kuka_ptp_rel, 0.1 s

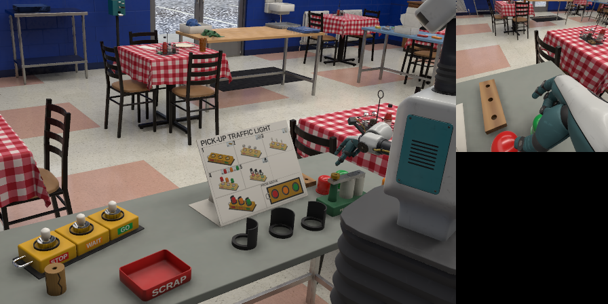R joints 6 47 77 28 -37 68, 513 -587 132, 50 25 -83, 53 -85 6, 50, tips 15 2 124, 15 91 125, 7 44 74, -10 40 66, -21 39 60. Torso joints 450. Base. Camera -322 1088 854, 59 -72 -37, -76 -65 4

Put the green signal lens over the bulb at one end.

PTP_REL {A1 1.20, A2 0.12, A3 -3.23, A4 3.44, A5 1.12, A6 -3.10}
GRIP(49.5)
